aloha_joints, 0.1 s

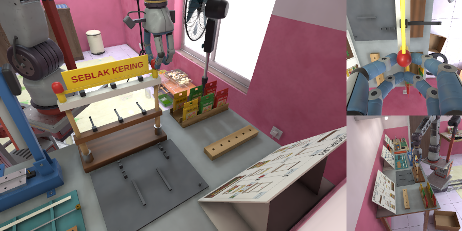R joints -6 7 109 2 62 -134, 731 53 329, 2 3 -100, -76 65 0, 17, tips 18 -16 146, 18 17 146, -18 5 146, -18 -6 146. Torso joints 415. Base. Camera 946 -460 572, -24 73 -64, 95 32 1
[-0.102, 0.126, 1.901, 0.030, 1.090, -2.344, 0.13, 0.018, -0.016, 0.146, 0.018, 0.017, 0.146, -0.018, 0.005, 0.146, -0.018, -0.006, 0.146, 0.415, 0.000, 0.000, 0.000]

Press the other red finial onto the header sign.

[-0.102, 0.127, 1.902, 0.030, 1.088, -2.345, 0.02, 0.018, -0.004, 0.141, 0.018, -0.002, 0.138, -0.018, -0.013, 0.136, -0.018, 0.012, 0.137, 0.415, 0.000, 0.000, 0.000]
